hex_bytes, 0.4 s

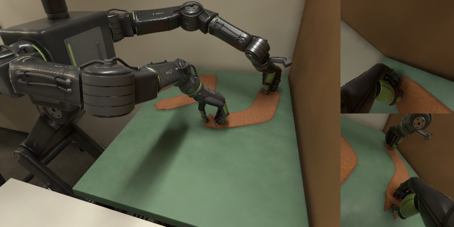R 113 455 650, 4 100 0, 99 -4 11, 20, tips 15 28 125, 21 63 126, 4 63 126, -12 65 122, -28 67 109. L 376 454 826, 3 100 2, -77 4 -63, 21, tips 15 -29 124, 21 -66 125, 4 -63 126, -12 -65 122, -28 -67 109. Base. Camera 1271, -4 55 84, 100 7 0

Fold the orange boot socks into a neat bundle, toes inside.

8008477FE800800800F4880183B7FE80079F8028007A98018007B68017FE7B580080184A7FB800800800EBB7FC7C27FD80083A80180084F7FF80084A8017FE84B800800800800
